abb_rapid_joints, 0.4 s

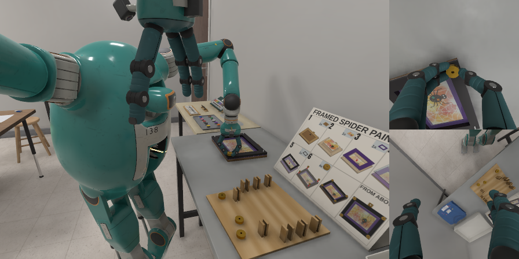R joints 96 81 -47 107 115 -116 -33, 370 -286 1194, 0 0 -100, 0 100 0, 126, tips 0 -75 146, 12 74 147, -12 74 147. L joints 90 83 -120 129 -111 47 -95, 299 320 803, 1 -2 -100, -96 -28 -1, 16, tips 0 16 145, 12 -16 147, -12 -17 147. Torso joints 483. Base. Camera 529 -545 1264, -39 84 -37, 91 42 -1
T_ROB_R: MoveAbsJ [95.5,80.6,-47.2,106.9,115.3,-115.5,-33.2], vmax, fine, tool0;
T_ROB_R: g_MoveTo 126.1;
T_ROB_R: Set_thumb [0.0,-74.9,145.6];
T_ROB_R: Set_index [11.5,73.7,146.7];
T_ROB_R: Set_middle [-11.5,73.7,146.7];
T_ROB_L: MoveAbsJ [90.5,83.4,-120.3,128.6,-110.8,46.8,-95.2], vmax, fine, tool0;
T_ROB_L: g_MoveTo 15.7;
T_ROB_L: Set_thumb [0.0,16.3,144.7];
T_ROB_L: Set_index [11.5,-16.4,146.8];
T_ROB_L: Set_middle [-11.5,-16.6,146.6];
Set_torso [483.0];
Set_base [0.0,0.0,0.0];

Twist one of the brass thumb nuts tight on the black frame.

T_ROB_R: Set_index [11.5,73.6,146.8];
T_ROB_R: Set_middle [-11.5,73.6,146.8];
T_ROB_L: MoveAbsJ [91.6,83.7,-122.0,128.5,-110.6,45.5,-119.5], vmax, fine, tool0;
T_ROB_L: g_MoveTo 0.7;
T_ROB_L: Set_thumb [0.0,0.8,137.7];
T_ROB_L: Set_index [11.5,-1.4,141.5];
T_ROB_L: Set_middle [-11.5,-5.1,143.0];
Set_base [-0.2,-0.1,0.0];
